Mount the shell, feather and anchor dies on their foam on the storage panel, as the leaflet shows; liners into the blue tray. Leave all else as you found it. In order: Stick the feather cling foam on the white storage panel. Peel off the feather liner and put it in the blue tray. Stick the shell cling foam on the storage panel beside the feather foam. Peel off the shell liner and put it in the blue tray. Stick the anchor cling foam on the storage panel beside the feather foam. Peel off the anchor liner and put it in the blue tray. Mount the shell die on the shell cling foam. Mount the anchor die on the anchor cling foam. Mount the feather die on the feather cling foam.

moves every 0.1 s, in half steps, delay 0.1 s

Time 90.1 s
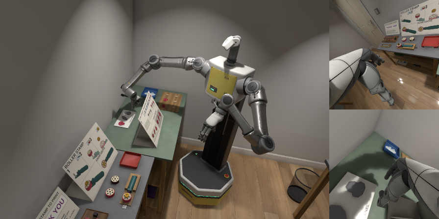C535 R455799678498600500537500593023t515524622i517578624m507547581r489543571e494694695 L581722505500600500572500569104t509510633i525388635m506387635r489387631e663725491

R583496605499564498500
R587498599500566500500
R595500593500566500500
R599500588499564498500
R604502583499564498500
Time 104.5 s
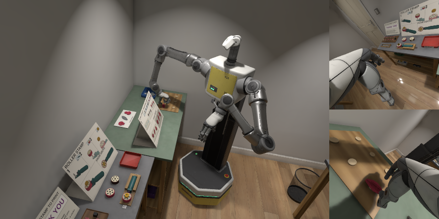C535 R522809710500600500599500514023t515523622i517578624m507547580r489543571e513680727 L581722505500600500572500569104t509510633i525388635m506387635r489387631e663725491

R503498501
hold
R501500502
R499510509
R500522515
R500528517500498500500
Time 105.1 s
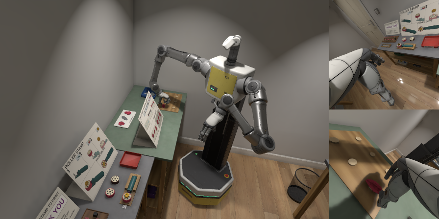C535 R521810711500600500599500514023t515523622i517578624m507547580r489543571e514681727 L581722505500600500572500569104t509510633i525388635m506387635r489387631e663725491

R499526513
R500522506
R503520501
R503512501
hold
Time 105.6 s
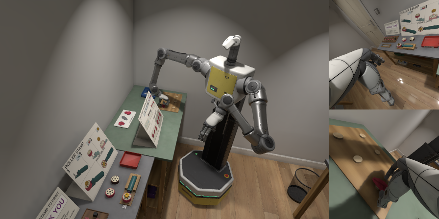C535 R521817714500600500599500515023t515523622i517578624m507547580r489543571e514688727 L581722505500600500572500569104t509510633i525388635m506387635r489387631e663725491

hold
hold
Rt501503500i501496500
R503498497t501507500i501493500
Rt501510500i501490500
Rt502511500i501495500
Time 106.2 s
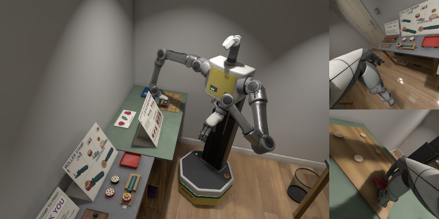C535 R521817713500600500599500515016t516528622i518573624m507547580r489543571e513688727 L581722505500600500572500570104t509510633i525388635m506387635r489387631e663725491

Rt500501500i500498499
Rt500503498i501495497m500500498r500500498
R503500501t500503498i501494497m500500496r500500497
Rt500505498i501494498r500500497
R502494499t500506499m500500497r500500497
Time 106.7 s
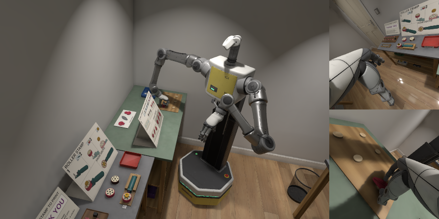C535 R521817713500600500599500515015t516529622i518571623m507547577r489543569e514688727 L581722505500600500572500569104t509510633i525388635m506387635r489387631e663725491

R502492499t500506499m500500497r500500497
R502484499
R503478501t500506499m500500497r500501497
R503468501t500505499i500496499m500500497
R503464501t500503499i500497499m500501498r500501499
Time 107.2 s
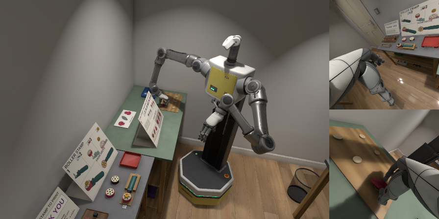C535 R521815713500600500599500515014t516529622i518571623m507547574r489544565e514685727 L581722505500600500572500569104t509510633i525388635m506387635r489387631e663725491

R502474499t500503499
R502488499m500500501r500500501
Rt500503499
hold
hold
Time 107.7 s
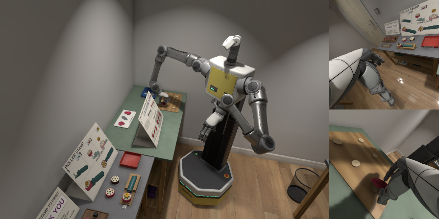C535 R521810713500600500599500515014t516529622i518571624m507547572r489544564e514680728 L581722505500600500572500570104t509510633i525388635m506387635r489387631e663725491

hold
R491480495500510500500
R476462488500524500500
R444452479502544499500
R417454470502562499500
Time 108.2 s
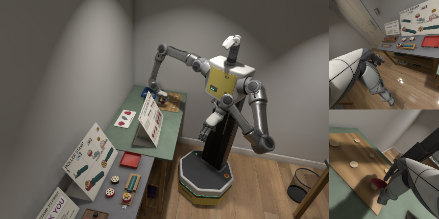C535 R517805712500600501600500503014t516529622i518571624m507547573r489544564e514677728 L581722505500600500572500569104t509510633i525388635m506387635r489387631e663725491

R390466466502576499500
R376482465502580499500t500504499i501496499
R369492464502582499500t500505499
R368494460502584499500t500505499i501495499m500501499r500501499
R373496451502586499500m500501498e485548478
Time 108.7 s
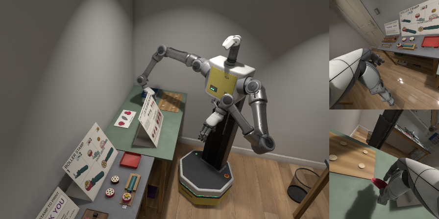C535 R487799703504600502580498440014t516529622i518571624m507547573r489545564e513681727 L581722505500600500572500569104t509510633i525388635m506387635r489387631e663725491

R378496443503586501500t500505498r500501498e481542475
R384498430503586501500t500506498m500500498
R390500423502586499500t500505499
R396504412500586500500
R402504405500586500500
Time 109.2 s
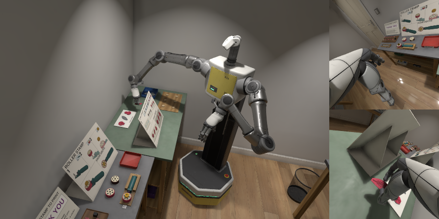C535 R456799687508600500516499401014t516530622i518571624m507548570r489546562e509692721 L581722505500600500572500570104t509510633i525388635m506387635r489387631e663725491

R410508402500584500500
R412512404500582500500
R423528414501574502500
R440544431501562502500
R462550453501546502500
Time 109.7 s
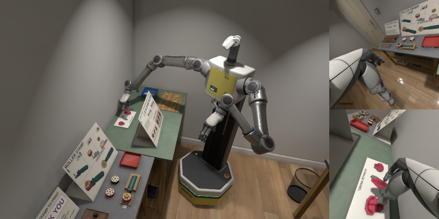C535 R432805662508599494444500417014t516530622i518571624m507548570r489546562e503701710 L581722505500600500572500570104t509510633i525388635m506387635r489387631e663725491

R478542472501530502500
R490524487499516503500
R500508494
R504500499t500504499
Rt500503499i500496498m500500501r500500501
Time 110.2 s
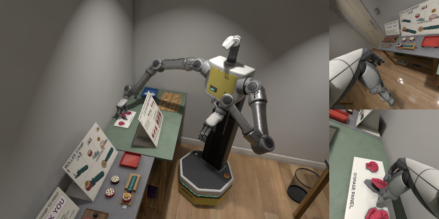C535 R429811658507599493433499426014t516530622i518571624m507548570r489546562e503707707 L581722505500600500572500569104t509510633i525388635m506387635r489387631e663725491

R504500499t500503499m500500502r500499502
R509506494503500501500m500499503
R515514490503502501500r500499502
R517518489
R516516492
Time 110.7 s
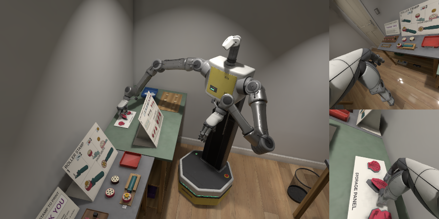C535 R430813657507600494432500426014t516529622i518571624m507547573r489545565e503708707 L581722505500600500572500570104t509510633i525388635m506387635r489387631e663725491

R510514494
R506512498
hold
R503500501
hold
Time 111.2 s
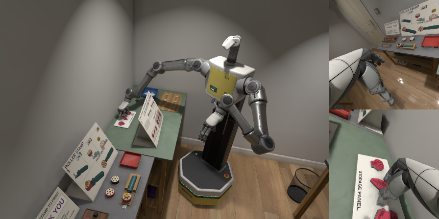C535 R432817656507600494432500426014t516529622i518571624m507547573r489544565e504711706 L581722505500600500572500569104t509510633i525388635m506387635r489387631e663725491

hold
R504498499t500503499i500498499
R502500499t500501500i500499500
R502498499t500499500i500501500
hold
R503490501t500498500i500502500
R504486500t499496500i499505500m500500503r500499503
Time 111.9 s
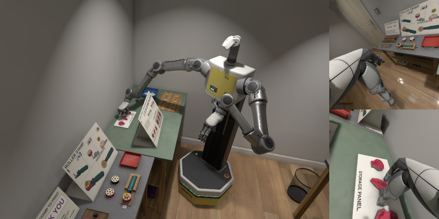C535 R432817656507600494432500426015t516528622i518571624m507547573r489544565e504711706 L581722505500600500572500569104t509510633i525388635m506387635r489387631e663725491

R504482500t499497500m500500505r500499504
R504482499m500500505r500499504
R502486499m500500504r500500503
hold
hold
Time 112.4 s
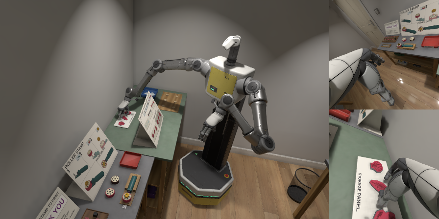C535 R432814656507600494432500426021t515525622i517576624m507547580r489543571e504708707 L581722505500600500572500569104t509510633i525388635m506387635r489387631e663725491

Rm500500501r500500501
R504498500501500502500t500502500i500498500
R506500498507500508500t501505500i501494500
R506500498511502513500t501505500
R506500498509500512500t501505500i501494500
R506502498504500505500t501505500i500495500
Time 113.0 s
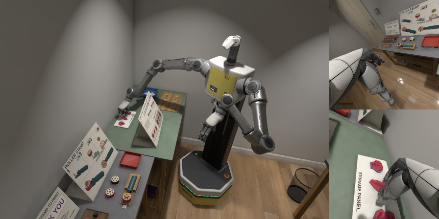C535 R432814656501600499432500427013t516530622i518571624m507547580r489543571e504708709 L581722505500600500572500569104t509510633i525388635m506387635r489387631e663725491

R504504499t500502499i500497499
R504504499t501506499i501494498m500500497r500500497
R504506499t500501500i500499500m500501500r499500500
R504508499t500503499i500497499m500500499r500500499
R503510501t500499501i500502501m500500502r500500502
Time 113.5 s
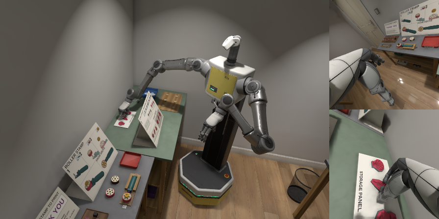C535 R432817655500600500432500427005t517535622i518565623m507547579r489543570e505710708 L581722505500600500572500569104t509510633i525388635m506387635r489387631e663725491

R503510501
Rr500500501
Ri499503502
Ri499503502
Ri499504502
Rt499496501i498506502
R504498500t499492501i498511502
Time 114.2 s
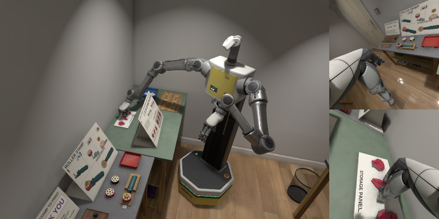C535 R432817655500600500432500427004t517536622i519565622m507547580r489543572e505711708 L581722505500600500572500569104t509510633i525388635m506387635r489387631e663725491

R504490500t498487501i497516502
R503480501t497484500i497519501
R503468501i499510499
R507458508500508500500t499494501i500503500
R512450519500520500500
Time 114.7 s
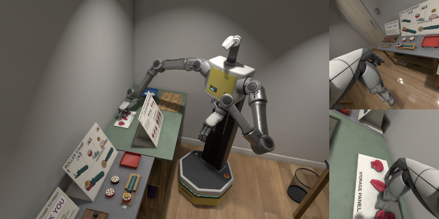C535 R432813656500600500432500427032t514518622i516585624m507547580r489543572e505705711 L581722505500600500572500569104t509510633i525388635m506387635r489387631e663725491

R518440545500538500500t500500501i500499501
R521436574500554500500
R523450601500566500500
R524470620500574500500
R527484627500576500500
